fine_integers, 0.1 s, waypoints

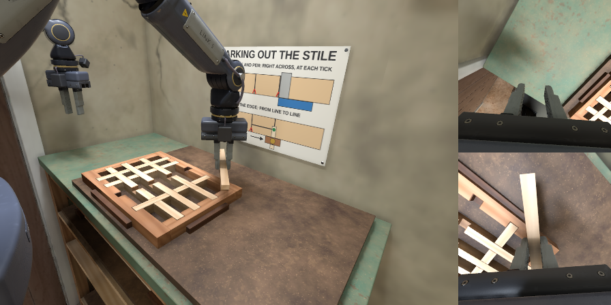R 567 -193 92, 1 0 -100, 71 -71 1, 17. L 391 299 175, 0 0 -100, 51 -86 0, 32. Base. Camera 148 -560 341, 72 60 -36, 65 -76 5
56733,-19276,9174,28990,11991,155,1739,39073,29915,17492,-30280,-8293,-25,3190,0,0,0

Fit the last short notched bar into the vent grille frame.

49859,-11679,9103,31007,5034,107,0,39059,29965,17480,-30279,-8294,-36,3190,88,-2,-10
